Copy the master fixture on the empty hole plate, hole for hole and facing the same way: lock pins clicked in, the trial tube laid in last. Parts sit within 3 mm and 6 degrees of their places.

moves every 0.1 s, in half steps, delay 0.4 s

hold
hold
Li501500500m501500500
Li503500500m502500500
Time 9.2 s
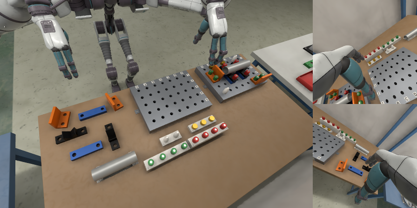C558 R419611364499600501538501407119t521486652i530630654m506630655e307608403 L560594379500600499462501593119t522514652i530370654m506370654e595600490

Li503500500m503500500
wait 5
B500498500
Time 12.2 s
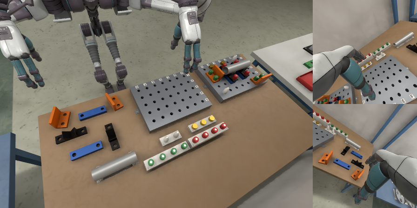C558 R392611351499600500538501407119t521486652i530630654m506630655e280608389 L533594366500600499462501593119t522514652i534371654m509370654e568600477

R498458500e515490493 L498456502e480514468
R500448500e517480492 L498446502e478502464
R500450502500500500500e515476495 L500450502e479496470
R500452500e512470497 L500456500e480488476
R500456500e508468500 L502458498e481486480
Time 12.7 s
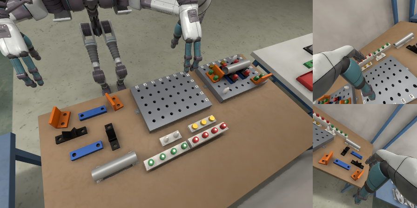C558 R392608351499600500538501407119t521486652i530630654m506630655e281608389 L533591366500600499462501593119t522514652i534371654m509370654e567602475

R500460500e508466500 L502460498e481486478
R502468498e504472501 L500468498e479494478
R502482498e503480503 L500484498e480506482
Re500492502 L500498498e484512485
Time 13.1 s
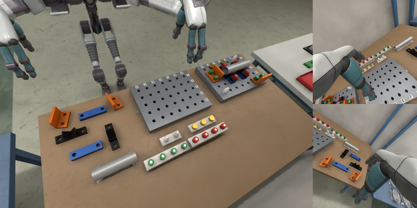C558 R392598351500600500538500408119t521486652i530630654m506630655e284603387 L533580366500600499462501593119t522514652i534371654m509370654e562601469

hold
hold
L500496500500500500500
hold
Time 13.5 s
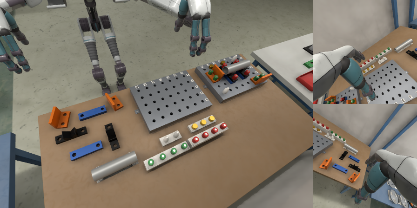C558 R392591351499600500538500407119t521486652i530630654m506630655e285597388 L533573366500600499462501593119t522514652i534371654m509370654e558600464

R494500501 L494496499t500497501i500506501m500503500
R484500504 L485494495t500494501i500510501m500507500e499488496
R463500508 L467502489t500491501i500511500m500510500e505474503
R438498516 L443518482500498500500t500490501i500510500m500511500e510460510
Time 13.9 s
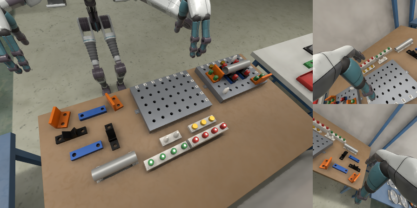C558 R392591351499600500538501408119t521486652i530630654m506630655e285597388 L533574366500600499462501593119t522514652i534371654m509370654e557601463

R417498523 L423536478t500490500i500510500m500511500e510456510
R403500526 L412550475t500489500i500510500m500510500e508462508
R403500526 L410560473498498500500t500490500i500511500m500510500e493488487
R411498524 L412566473t500490500i500510500m500511500e481516471
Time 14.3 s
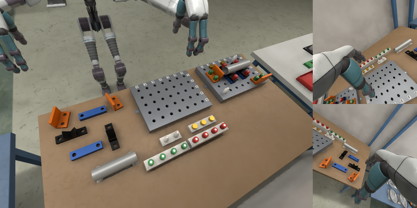C558 R388591351499600500538501407119t521486652i530630654m506630655e282597391 L530574364500600500462500593108t522507653i534381655m509377654e557598463

R428500518 L414570472t500489500i500511500m500511500e473532461
R443500513 L416570472t500490500i500505500m500511500e470532460
R459500509 L416570474500498500500t500491500i500505500m500505500
R471498507 L414570474t500498500m500505500
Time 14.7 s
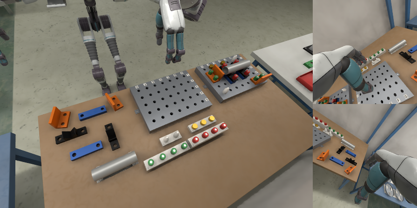C558 R370591357499600500538500407119t521486652i530630654m506630655e263592409 L513584359501600500461500592081t522494653i534394655m509390654e558591463

R484500504 L414568472498498500500t500498500
R494500501 L414568472m500501500
L414570474t500492499i500505499m500504499e458532458
L414570474500498500500t500498500i500501500m501500500e455528457
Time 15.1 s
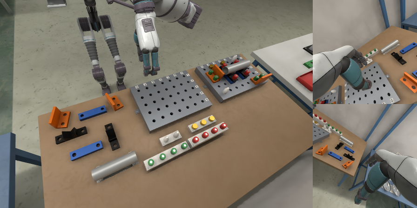C558 R357591360499600500538500408119t521486652i530630654m506630655e251584426 L495599354500600500460500592058t522482654i534404655m509403655e552598455

L414570474i500499500e451530458
L414568474m500498500e447532457
L416566474e446532459
L417570476500498500500e442536462
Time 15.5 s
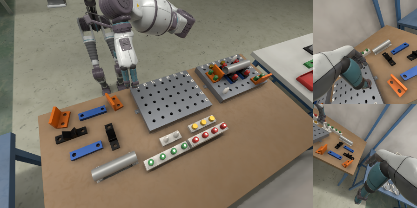C558 R355591360500600500538501408119t521486652i530630654m506630655e250582430 L477613348500600499459501591052t522479653i534407654m509406654e543605445

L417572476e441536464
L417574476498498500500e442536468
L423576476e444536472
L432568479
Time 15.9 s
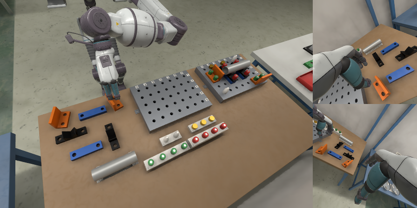C558 R355591360499600501538501407119t521486652i530630654m506630655e250582429 L459628342500600500458500591052t522478653i534406654m509406654e532612436

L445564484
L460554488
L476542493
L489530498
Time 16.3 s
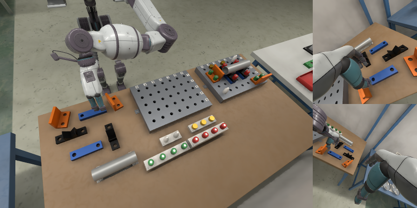C558 R355591360499600500538501407119t521486652i530630654m506630655e250582430 L442643337500600500457501590052t522478654i534406654m509405654e519619429

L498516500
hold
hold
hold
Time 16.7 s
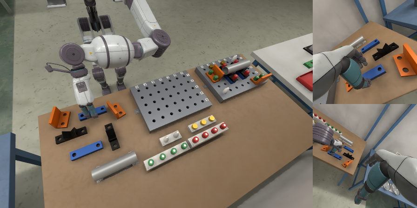C558 R355591360500600500538501407119t521486652i530630654m506630655e250582430 L433655334500600500457501590052t522478654i534406654m509405654e512625426

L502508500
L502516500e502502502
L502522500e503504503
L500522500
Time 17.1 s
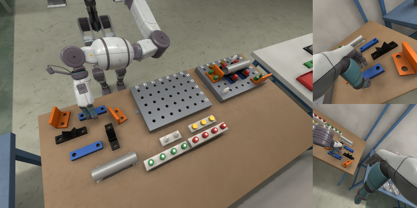C558 R355591360500600500538501407119t521486652i530630654m506630655e250582430 L433657334500600499457501590052t522478654i534406654m509405654e512626426

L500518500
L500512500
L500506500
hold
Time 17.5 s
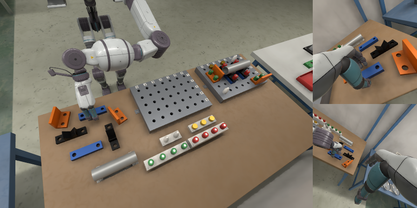C558 R355591360500600500538501407119t521486652i530630654m506630655e250582430 L434660334500600499457501590052t522478654i534406654m509405654e512627427

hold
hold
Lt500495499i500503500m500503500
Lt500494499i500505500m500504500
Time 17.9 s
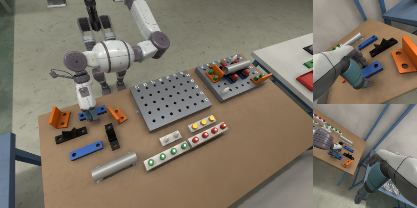C558 R355591360500600500538501407119t521486652i530630654m506630655e250582430 L433663334500600499457501590052t522478654i534406654m509405654e512629428

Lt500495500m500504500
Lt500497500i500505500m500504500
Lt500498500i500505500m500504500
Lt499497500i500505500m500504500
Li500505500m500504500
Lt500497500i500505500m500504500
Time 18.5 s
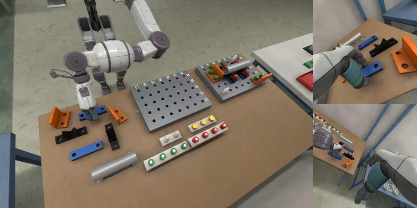C558 R355591360500600500538501407119t521486652i530630654m506630655e250582430 L433663334500600499457501590042t522473653i534411654m509409654e512629428

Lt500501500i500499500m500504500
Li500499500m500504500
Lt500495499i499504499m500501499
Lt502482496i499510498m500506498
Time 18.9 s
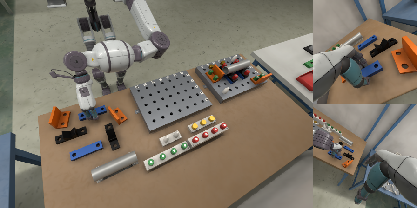C558 R355591360500600500538501407119t521486652i530630654m506630655e250582430 L433663334500600499457501590035t521470653i534416655m509415654e512629428

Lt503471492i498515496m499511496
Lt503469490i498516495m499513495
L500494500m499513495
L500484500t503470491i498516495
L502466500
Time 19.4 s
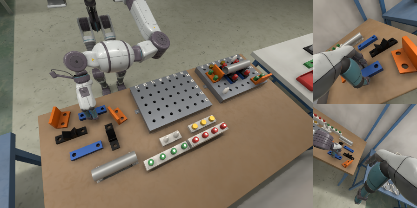C558 R355591360500600500538501407119t521486652i530630654m506630655e250582430 L433663334500600499457501590031t521469653i534418654m509417654e512629428

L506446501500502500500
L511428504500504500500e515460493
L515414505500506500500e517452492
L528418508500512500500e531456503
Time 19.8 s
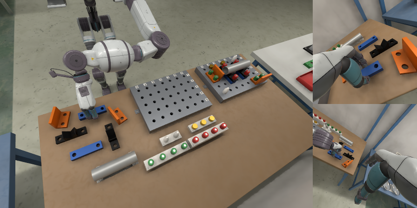C558 R355591360500600501538501407119t521486652i530630654m506630655e250582430 L433661334500600499457501590030t521468653i534418654m509417654e512628427

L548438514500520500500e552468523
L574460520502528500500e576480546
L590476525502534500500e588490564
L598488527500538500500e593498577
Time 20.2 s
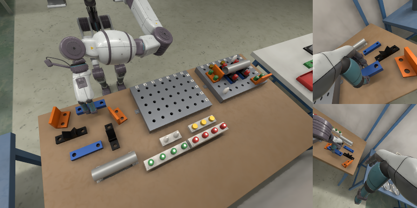C558 R355591360500600501538501407119t521486652i530630654m506630655e250582430 L436645334500600499460501592030t521468653i534418654m509417654e515621426

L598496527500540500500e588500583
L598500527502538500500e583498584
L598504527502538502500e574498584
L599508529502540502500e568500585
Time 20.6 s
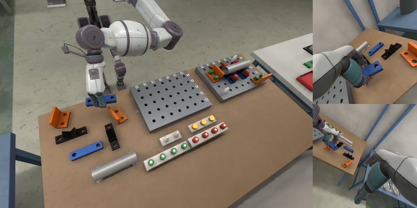C558 R355591360500600500538501407119t521486652i530630654m506630655e250582430 L451638339501600499480501598030t521468653i534418654m509417654e528616434

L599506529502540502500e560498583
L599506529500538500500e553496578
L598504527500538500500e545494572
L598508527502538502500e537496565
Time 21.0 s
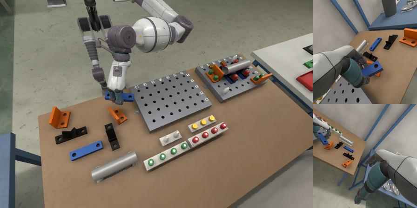C558 R355591360500600500538500407119t521486652i530630654m506630655e250582430 L471638345501600499508501600030t521468653i534418654m509417654e545616451

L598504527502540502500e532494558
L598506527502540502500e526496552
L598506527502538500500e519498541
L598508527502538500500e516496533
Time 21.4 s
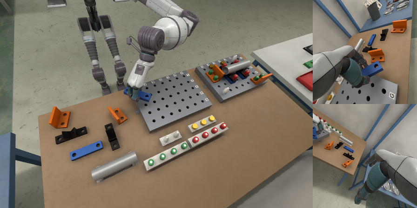C558 R355591360500600500538500407119t521486652i530630654m506630655e250582430 L491639351502600499536500593030t521468653i534418654m509417654e556615468

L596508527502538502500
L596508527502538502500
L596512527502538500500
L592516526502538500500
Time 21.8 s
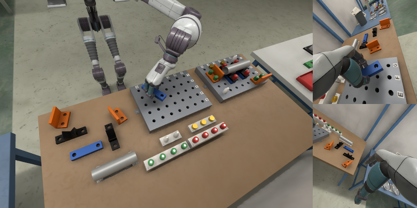C558 R355591360500600500538501407119t521486652i530630654m506630655e250582430 L512640357502600499560500580030t521468653i534418654m509417654e562614478

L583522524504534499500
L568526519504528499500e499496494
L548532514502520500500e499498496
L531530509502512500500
